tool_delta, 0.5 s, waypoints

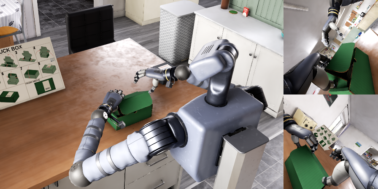R 65 991 1499, -42 88 21, -83 -47 32, 72, tips 15 4 124, 21 90 125, 4 90 125, -13 91 122, -27 91 108. L -56 1059 1437, 6 68 73, -44 68 -60, 52, tips 14 -12 124, 20 -80 126, 4 -79 125, -12 -74 121, -28 -76 109. Base. Camera 2129, 3 57 82, 100 -6 0

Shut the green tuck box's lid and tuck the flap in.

R531499500535495548501t500499500i500500500m500500500r500500500l499500500 L501500501500500500497t501498500i500502500m501501500r500500500l500500500 B500500500
